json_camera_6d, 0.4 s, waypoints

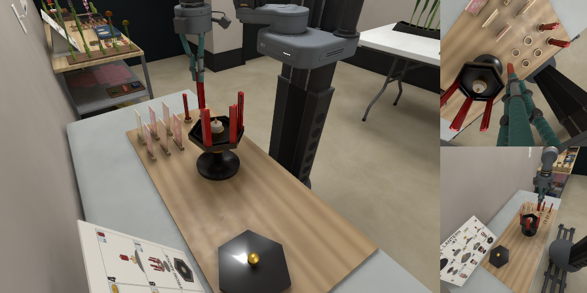R -67 -222 773, 3 78 63, -52 -53 67, 12. Base. Camera 594, -3 -77 -63
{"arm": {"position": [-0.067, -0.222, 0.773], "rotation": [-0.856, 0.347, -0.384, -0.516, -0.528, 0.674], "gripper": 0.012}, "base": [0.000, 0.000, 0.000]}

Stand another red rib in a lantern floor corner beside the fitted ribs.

{"arm": {"position": [-0.079, -0.189, 0.715], "rotation": [-0.416, 0.586, -0.695, -0.909, -0.244, 0.339], "gripper": 0.000}, "base": [0.000, 0.000, 0.000]}
